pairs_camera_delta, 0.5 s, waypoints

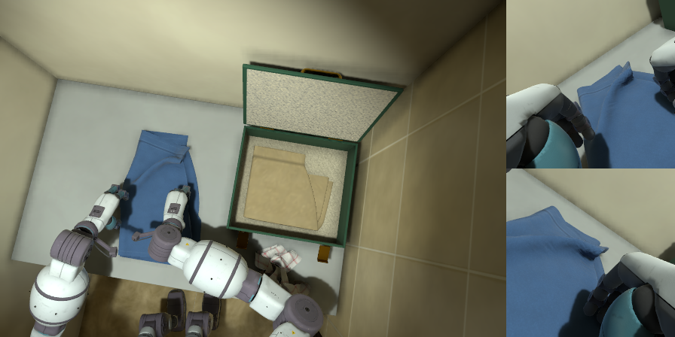R -260 133 1286, 1 14 99, 16 -98 14, 40, tips 21 28 153, 30 88 155, 6 88 155. L -445 138 1203, 1 15 99, -16 98 -15, 65, tips 21 -15 153, 30 -100 155, 6 -101 155. Base. Camera 1330, 0 -15 -99

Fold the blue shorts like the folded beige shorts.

R: position x=+0 y=+1 z=+7 grip=-1 thumb thumb_x=+0 thumb_y=+0 thumb_z=+0 index index_x=+0 index_y=+0 index_z=+0 middle middle_x=+0 middle_y=+0 middle_z=+0 | L: position x=+0 y=+0 z=+0 grip=-1 index index_x=+0 index_y=+0 index_z=+0
